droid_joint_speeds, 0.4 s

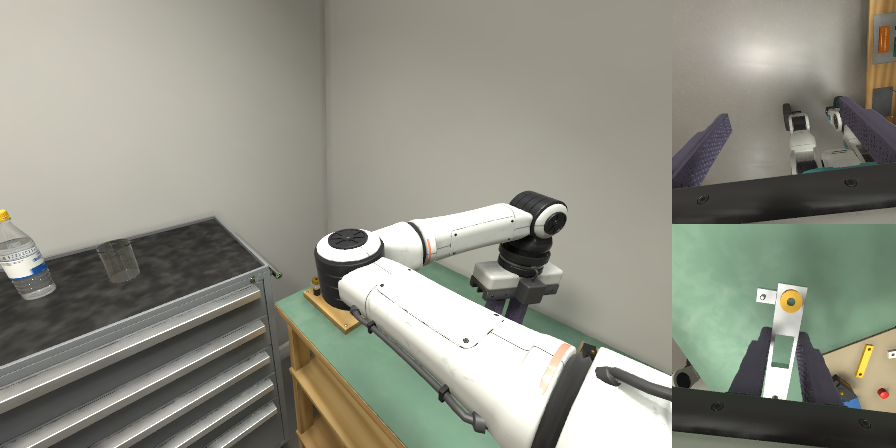R joints 85 1 85 115 92 97 -83, 246 -544 132, -1 0 -100, -54 -84 0, 30. L joints 125 39 -99 101 -60 98 -117, 409 163 319, 0 0 -100, 0 -100 0, 128. Torso joints 406. Base. Head -40 25. Camera 141 -59 558, 70 -58 -42, -64 -77 0

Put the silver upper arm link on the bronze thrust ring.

[0.03, -0.39, -0.05, -0.55, 0.02, -0.01, 0.38, 1.00, 0.00, 0.00, 0.00, 0.00, 0.00, 0.00, 0.00, 0.00, 0.000, 0.000, 0.000, 0.000, 0.00, 0.00]
